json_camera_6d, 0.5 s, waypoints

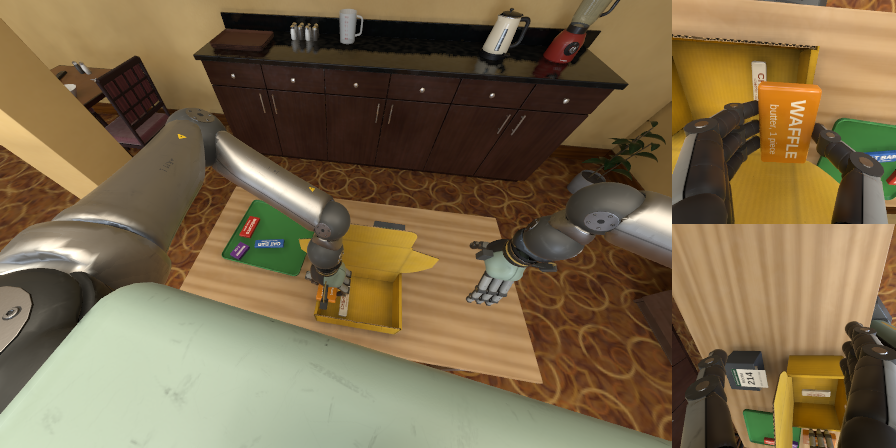R 375 126 593, 2 44 90, -17 89 -43, 126, tips 0 -75 145, 23 74 147, 0 74 147, -23 74 147. L -20 178 670, 1 53 85, -99 -14 10, 52, tips 0 38 145, 23 -33 147, 0 -32 147, -23 -32 147. Base. Head 16 56. Camera 801, 0 -55 -83
{"right": {"position": [0.375, 0.126, 0.593], "rotation": [0.986, 0.141, -0.090, -0.166, 0.888, -0.429], "gripper": 0.126, "thumb": [0.000, -0.075, 0.145], "index": [0.023, 0.074, 0.147], "middle": [0.000, 0.074, 0.147], "ring": [-0.023, 0.074, 0.147]}, "left": {"position": [-0.020, 0.178, 0.670], "rotation": [-0.166, 0.840, -0.517, -0.986, -0.136, 0.096], "gripper": 0.052, "thumb": [0.000, 0.038, 0.145], "index": [0.023, -0.033, 0.147], "middle": [0.000, -0.032, 0.147], "ring": [-0.023, -0.032, 0.147]}, "base": [0.000, 0.000, 0.000], "head": [0.271, 0.979]}

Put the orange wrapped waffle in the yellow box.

{"right": {"position": [0.375, 0.126, 0.593], "rotation": [0.986, 0.142, -0.089, -0.167, 0.888, -0.430], "gripper": 0.126, "thumb": [0.000, -0.075, 0.145], "index": [0.023, 0.074, 0.147], "middle": [0.000, 0.074, 0.147], "ring": [-0.023, 0.074, 0.147]}, "left": {"position": [0.104, 0.208, 0.676], "rotation": [-0.166, 0.845, -0.509, -0.986, -0.134, 0.099], "gripper": 0.038, "thumb": [0.000, 0.018, 0.140], "index": [0.023, -0.021, 0.145], "middle": [0.000, -0.020, 0.145], "ring": [-0.023, -0.021, 0.145]}, "base": [0.000, 0.000, 0.000], "head": [0.270, 0.979]}
